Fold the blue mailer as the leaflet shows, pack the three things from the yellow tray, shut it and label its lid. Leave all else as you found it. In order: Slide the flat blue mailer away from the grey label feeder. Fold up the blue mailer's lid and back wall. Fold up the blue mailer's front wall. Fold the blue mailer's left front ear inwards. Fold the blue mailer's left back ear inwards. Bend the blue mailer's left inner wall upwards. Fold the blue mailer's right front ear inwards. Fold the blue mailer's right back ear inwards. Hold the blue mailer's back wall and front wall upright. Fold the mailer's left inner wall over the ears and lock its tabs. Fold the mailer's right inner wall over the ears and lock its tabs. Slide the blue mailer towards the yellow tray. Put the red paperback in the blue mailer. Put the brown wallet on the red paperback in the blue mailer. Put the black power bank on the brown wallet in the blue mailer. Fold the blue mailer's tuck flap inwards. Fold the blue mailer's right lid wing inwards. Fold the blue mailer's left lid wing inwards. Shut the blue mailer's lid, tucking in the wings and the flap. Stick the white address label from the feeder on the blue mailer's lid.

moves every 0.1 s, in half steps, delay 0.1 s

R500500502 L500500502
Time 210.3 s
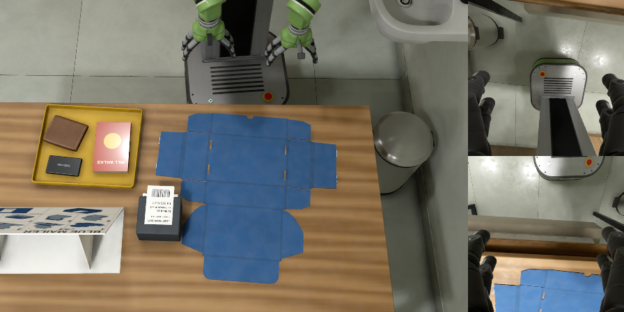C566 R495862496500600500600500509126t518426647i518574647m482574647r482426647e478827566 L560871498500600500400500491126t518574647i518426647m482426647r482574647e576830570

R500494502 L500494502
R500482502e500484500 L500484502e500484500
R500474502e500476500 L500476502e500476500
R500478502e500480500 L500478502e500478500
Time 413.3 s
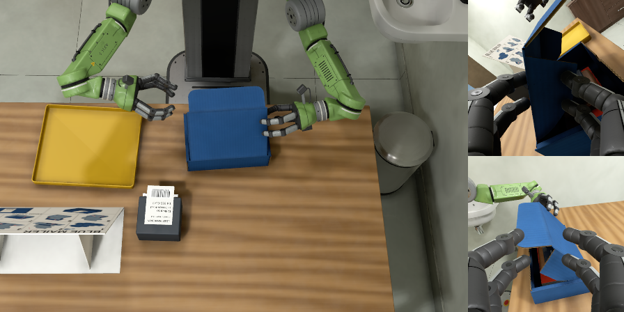C566 R469836438597525494492506400044t518467647i518528647m482528647r482472647e442815511 L536861434403513481495567574035t521524646i518473647m482473647r482528647e567835514

R613500512500482498500
R636498515500478498500
R628500515498480498500 L508498500502500500500
R588516513489488498500 L544494495518494498500
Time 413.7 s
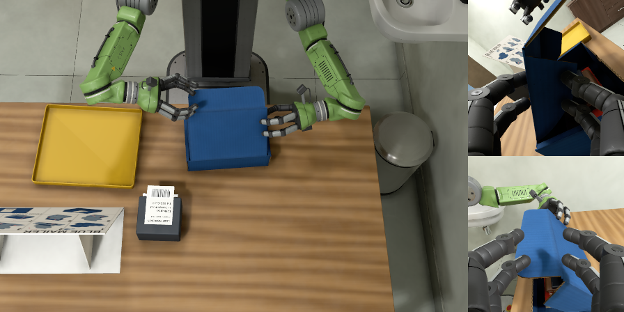C566 R488836440597525504503506400044t518467647i518528647m482528647r482472647e448817512 L536861434403513481495567574035t521524646i518473647m482473647r482528647e567835514

R544534514481496498500 L576488485540486496500
R513540514467500497500 L561484469568478494500t497505501i500498499m500500499
R503538514458502496500 L526482456590470492500i500495500
R500524508469502498500r500502500 L505484452596468491500t498504501
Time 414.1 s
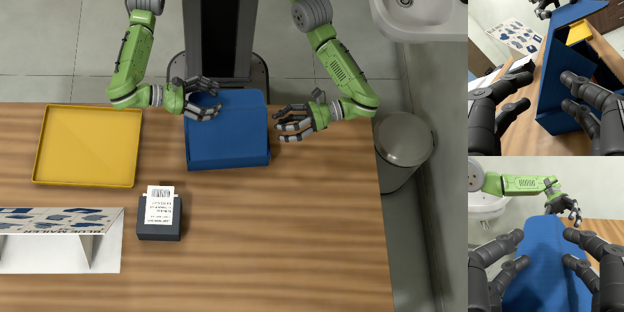C566 R501842442597524506509492401044t518467647i518528647m482528647r482471647e452821514 L548859430405521478488543590032t520525646i518477646m482473647r482528647e571831511

Rm500500499r500504500 L498490470562478494500
Rr500506499 L500496488
Rr500507499 L500500498504498499500t500499500
Rm500499500r500509498
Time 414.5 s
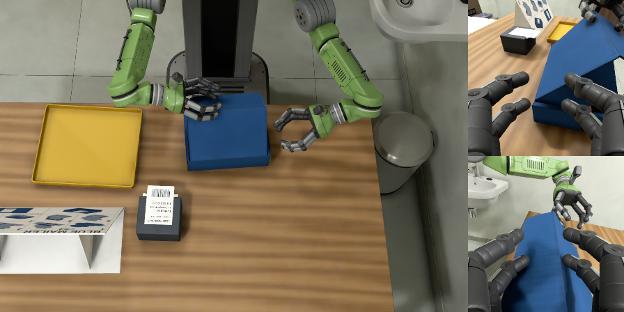C566 R501845443597524503508479403044t518467647i518528647m482528646r482470647e452824517 L548858423410536476475500597041t518529647i518472646m482473646r482528647e572825507

Rm500498500r500509498
L498498502500500500500
hold
hold
hold
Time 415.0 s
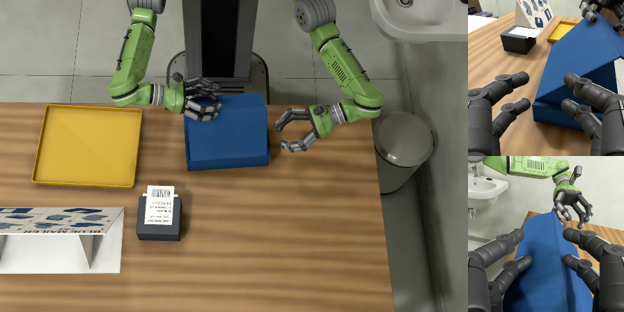C566 R501845443597524502508479403044t518467647i518528647m482529646r482474646e452824518 L549857423410536477474499597040t518528647i518472646m482473646r482528647e572825507

hold
L500498492520494498500
R498502500 L498496480542486496500
L496490462570476492500
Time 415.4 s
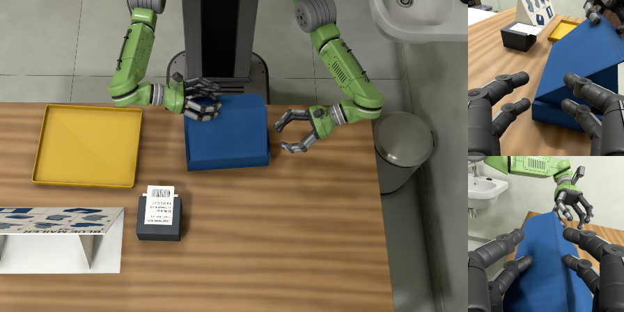C566 R501845443597524502508479403044t518467647i518528647m482529646r482475646e452824518 L549858422411539478472489595040t518528647i518472646m482473646r482528647e572824506

L494490450590468490500
Re500498498 L481496445598460488500e497454427
L461512447594454483500
L430534455579452476500
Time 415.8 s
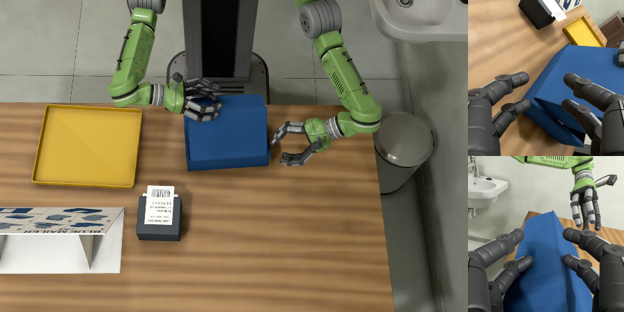C566 R501845443597524502508478403044t518467647i518528647m482529646r482475646e452824517 L547857413417554487453444568040t518528647i518472646m482473646r482528647e572814493

L405550462561452469500
L392564469548452466500
L391568475540456467500
L400580498528470478500
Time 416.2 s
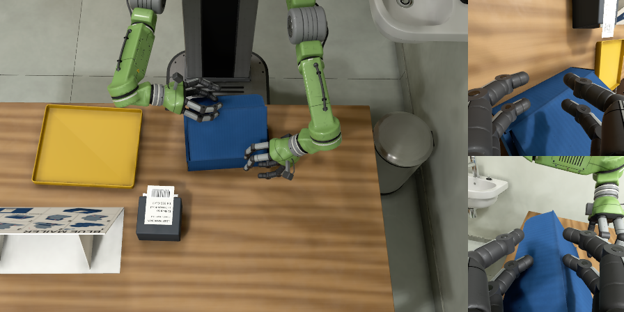C566 R501845443597524502508479403044t518467647i518528647m482528646r482476646e452824518 L529868404434575494425435514040t518528647i518472646m482473646r482528647e562810484

R498504502496500499500 L416584517514484489500
R498518502473500497500 L451556518503492495500
R500534500454500497500 L484518509
R500548492
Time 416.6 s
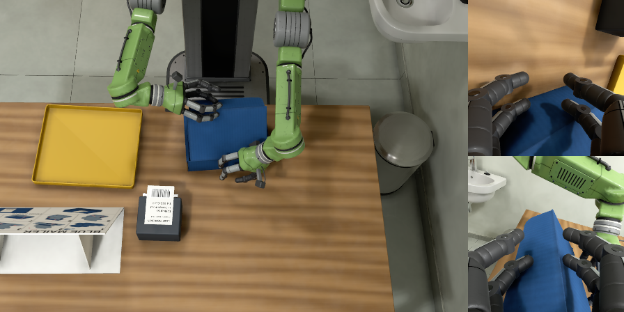C566 R500847443597523500507466406044t518467647i518528647m482528646r482476646e452825519 L512883404443582496418443493040t518528647i518472646m482473646r482528647e552813482

R501556484496500499500 L501502504
R500554492500500500500m500499500r500495501 Lm500500501
R499546504490500500500m500499501r500491502
R499542515477502498500r500490502 Lm500499501
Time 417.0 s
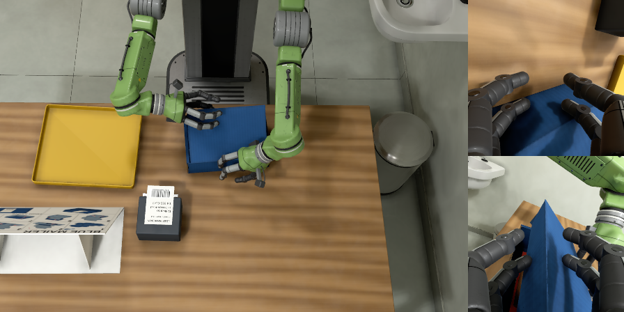C566 R501858441598521498508459409044t518467647i518528647m482528646r482472647e452829517 L512883405443582495418443493040t518528647i518472646m482472647r482528647e552813483

R498540523471502500500
R498528539492500510500r500504500 Lm500500499
R498516551518500519500m500497499r500509499 L504492501m500501499
R502520542532504526500m500495498r500508499 L525460493496506501500m500501498
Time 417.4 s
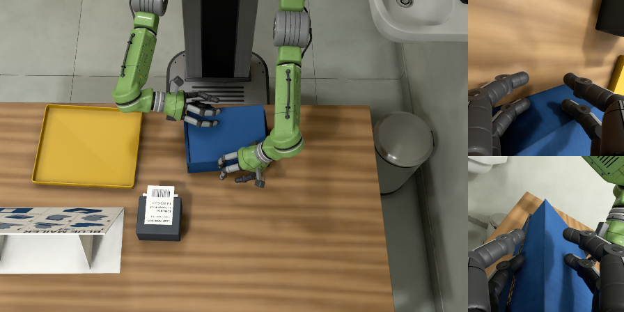C566 R500865447597525496509451414044t518467647i518528647m482532648r482466648e453833523 L512884405443582495418443494040t518528647i518472646m482472647r482528647e552814483

R505532525534508528500m500492498 L550424486488514500500m500500499
R504534511529508525500m500490497 L561412498476530501500m500499500
R503524505519504514500m500488497 L540444508480528502500m500499501
Rm500489497r500501499 Lm500500501
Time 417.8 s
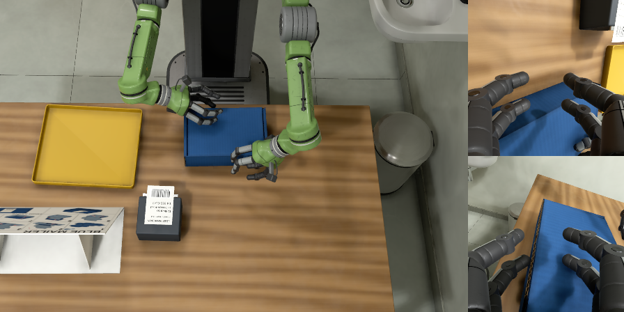C566 R501871452591542499511473404044t518467647i518528647m482527646r482471647e454831528 L522869403442581494419443512040t518528647i518472646m482472646r482528647e556809484

Rm500494499 L500498502
Rm500500502 L498498502500500500500
R498504502503500504500m500504502 L507486507494508499500
R500512502507502507500m500509502e499498496 L523470512486520501500e510510508
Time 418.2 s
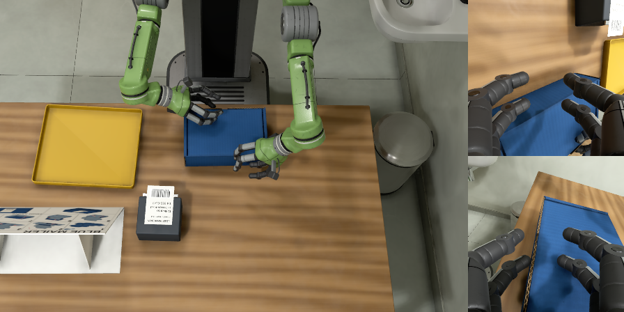C566 R500872452590544499512475404044t518467647i518528647m482522646r482472646e454831527 L522868404441581495420443515040t518528647i518472646m482472647r482528647e557809484

R500512502507502507500m500514502e501498494 L538448525474538501500e518510519
R500512502m500514502e501500494 L549436539462554502500e522504530
R501474496525500503500m500514502e499482474 L543440552453564499500e514500518
R502420489552500504500m500514502e499486474 L526458566451568498500e508510558
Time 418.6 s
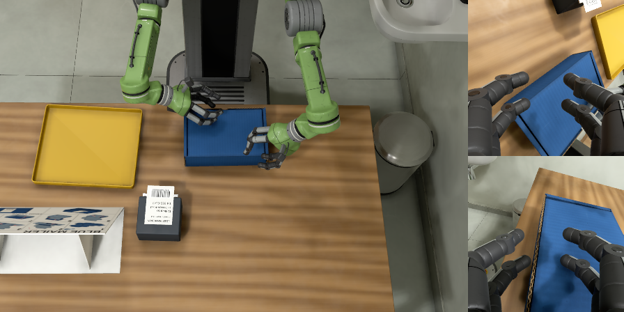C566 R500872452589546501512480403044t518467647i518528647m482527646r482472646e454830527 L531857410439579494430451552040t518528647i518472646m482472647r482528647e560810489

R502414487546500505500m500503500 L509476553465548499500
R498458498523498503500m500494499 L502490528485522499500
Rm500491499
hold
